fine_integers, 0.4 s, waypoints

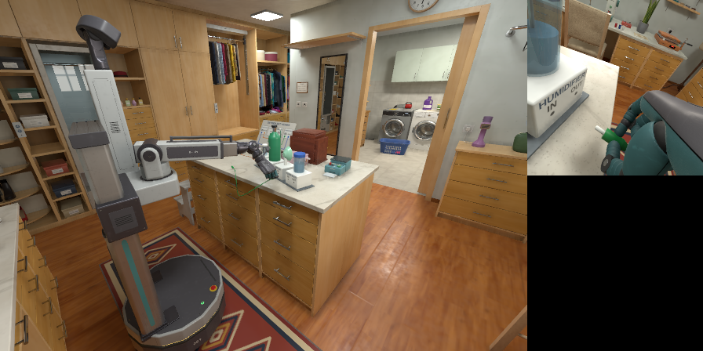R 627 -281 948, 30 -2 -95, -9 -100 -1, 0, tips 18 38 105, 19 59 103, 7 32 70, -8 29 64, -17 30 56. Base. Camera -150 -1196 1475, 56 73 -39, 79 -62 -3
62701,-28079,94760,30979,-1412,4714,0,1832,3781,10459,1888,5900,10310,682,3213,6980,-777,2910,6359,-1713,3049,5629,0,0,0

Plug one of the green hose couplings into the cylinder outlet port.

62611,-28517,93160,30974,-1423,4694,0,2079,6129,8204,2288,4100,9209,662,3143,6832,-778,2828,6224,-1671,3101,5635,3,29,-1
